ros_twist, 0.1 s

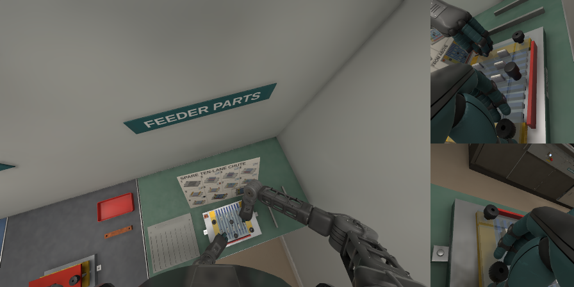R 166 -171 58, 0 1 -100, -98 21 1, 31, tips 14 23 125, 24 70 125, 6 70 125, -10 40 66. L 16 -24 58, -1 0 -100, -73 68 0, 31, tips 15 -24 124, 24 -70 125, 6 -69 125, -10 -40 66. Base. Head 0 69. Camera 216 0 992, 36 0 -93, 0 -100 0

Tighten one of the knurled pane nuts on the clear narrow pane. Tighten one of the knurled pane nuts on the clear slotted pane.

right_twist: {linear: {x: 0.000, y: 0.000, z: 0.000}, angular: {x: 0.02, y: 0.01, z: 1.59}}
right_gripper: {position: 0.031}
right_thumb: {thumb_x: 0.000, thumb_y: 0.000, thumb_z: 0.000}
right_index: {index_x: 0.000, index_y: 0.000, index_z: 0.000}
right_middle: {middle_x: 0.000, middle_y: 0.000, middle_z: 0.000}
right_ring: {ring_x: 0.000, ring_y: 0.000, ring_z: 0.000}
left_twist: {linear: {x: 0.002, y: 0.004, z: 0.003}, angular: {x: -0.02, y: -0.03, z: 1.61}}
left_gripper: {position: 0.031}
left_thumb: {thumb_x: 0.000, thumb_y: 0.000, thumb_z: 0.000}
left_index: {index_x: 0.000, index_y: 0.000, index_z: 0.000}
left_middle: {middle_x: 0.000, middle_y: 0.000, middle_z: 0.000}
left_ring: {ring_x: 0.000, ring_y: 0.000, ring_z: 0.000}
cmd_vel: {linear: {x: 0.000, y: 0.000}, angular: {z: 0.00}}
head: {pan: 0.00, tilt: 0.00}
